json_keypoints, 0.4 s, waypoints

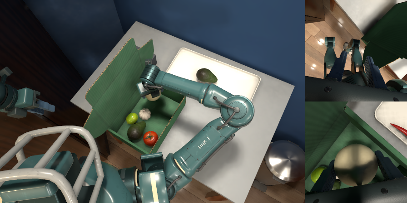R 430 -239 110, 21 5 -98, 23 -97 0, 72. L 312 104 334, 9 -28 -95, -8 -96 28, 36. Base. Camera -13 -271 946, 43 4 -90, -12 -99 -10
{"right": {"points": [405.4, -244.1, 226.9, 419.6, -193.7, 109.5, 440.7, -283.5, 109.7]}, "left": {"points": [300.8, 138.5, 448.2, 309.7, 77.9, 341.3, 314.0, 131.0, 326.0]}, "base": [0.0, 0.0, 0.000]}

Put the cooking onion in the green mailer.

{"right": {"points": [405.1, -245.4, 155.6, 419.4, -196.1, 38.4, 440.0, -282.9, 38.3]}, "left": {"points": [300.9, 138.5, 448.0, 309.7, 77.9, 341.2, 314.1, 131.0, 325.8]}, "base": [-0.1, 0.0, 0.000]}
